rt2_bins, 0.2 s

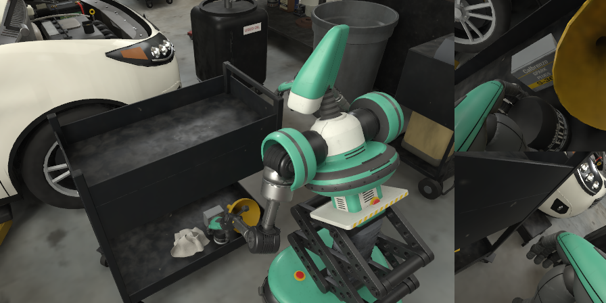R 541 -108 770, -1 0 -100, 91 42 0, 60, tips 15 9 124, 21 84 126, 4 85 125, -12 85 122, -27 87 110. L 476 288 227, 0 -1 -100, -97 -26 0, 67, tips 15 -4 125, 21 -87 126, 4 -85 125, -13 -81 122, -28 -82 109. Camera -521 812 1630, 67 -39 -63, -53 -85 -3

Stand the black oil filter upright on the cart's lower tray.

0 128 128 128 128 128 128 95 128 128 128 128 128 128 128 128 128 128 128 128 128 128 128 128 128 127 128 128 128 117 128 128 128 128 128 128 128 128 128 128 128 128 128 128 128
